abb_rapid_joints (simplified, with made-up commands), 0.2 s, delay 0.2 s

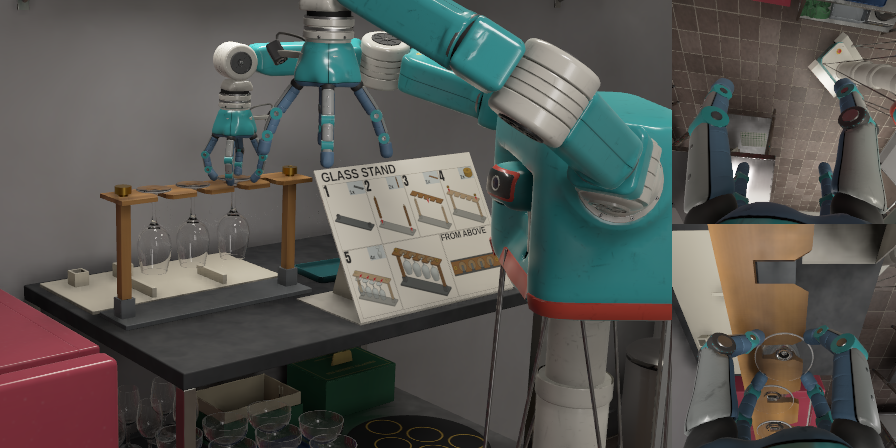R joints 96 56 -91 60 109 -88 -61, 582 -354 253, 0 1 -100, 14 99 1, 60, tips 0 -36 123, 36 0 123, 0 37 123, -37 0 123. L joints 104 80 -70 84 -69 114 -58, 436 398 435, 0 0 -100, 0 -100 0, 126, tips 0 73 123, 73 0 123, 0 -73 123, -73 0 123. Torso joints 514. Base. Camera 478 1721 656, -4 -97 -23, -100 4 3
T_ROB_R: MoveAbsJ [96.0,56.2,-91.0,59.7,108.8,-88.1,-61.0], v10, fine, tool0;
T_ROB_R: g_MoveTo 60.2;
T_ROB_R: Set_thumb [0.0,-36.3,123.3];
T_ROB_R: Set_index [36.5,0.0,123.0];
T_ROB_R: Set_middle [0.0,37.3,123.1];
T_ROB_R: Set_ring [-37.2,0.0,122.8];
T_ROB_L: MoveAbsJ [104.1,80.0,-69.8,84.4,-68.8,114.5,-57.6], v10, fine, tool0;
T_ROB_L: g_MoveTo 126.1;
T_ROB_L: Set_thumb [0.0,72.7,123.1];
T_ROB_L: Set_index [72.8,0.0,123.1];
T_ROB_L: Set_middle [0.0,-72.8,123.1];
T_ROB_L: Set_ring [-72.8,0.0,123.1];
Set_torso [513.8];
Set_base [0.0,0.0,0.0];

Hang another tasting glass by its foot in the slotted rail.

T_ROB_R: MoveAbsJ [95.3,54.6,-90.9,54.5,108.1,-88.7,-64.6], v150, fine, tool0;
T_ROB_R: g_MoveTo 45.2;
T_ROB_R: Set_thumb [0.0,-32.7,122.8];
T_ROB_R: Set_index [31.4,0.0,122.2];
T_ROB_R: Set_middle [0.0,31.9,122.3];
T_ROB_R: Set_ring [-31.9,0.0,122.0];
Set_base [0.2,0.0,0.0];
